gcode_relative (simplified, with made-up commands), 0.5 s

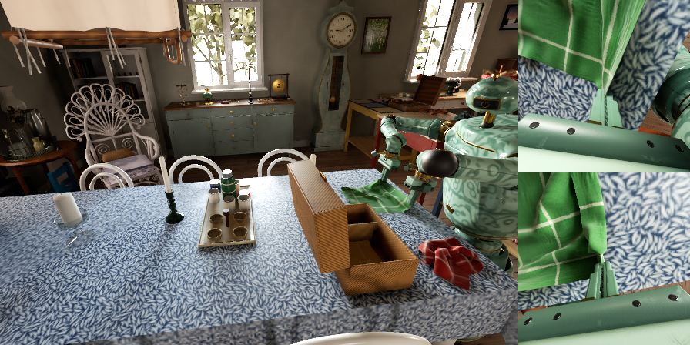R 411 -173 59, 9 2 -100, 27 -96 0, 2. L 353 45 54, 17 4 -99, -95 -26 -17, 2. Base. Camera 857 1073 683, 16 -88 -44, -99 -17 -3

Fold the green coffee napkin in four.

T1 G91 G1 X-4.0 Y-1.0 Z-2.7 A0.1 B-0.5 C-0.2 S0.0
T2 G91 G1 X-3.8 Y-0.9 Z-3.6 A0.1 B-0.6 C0.0 S2.5
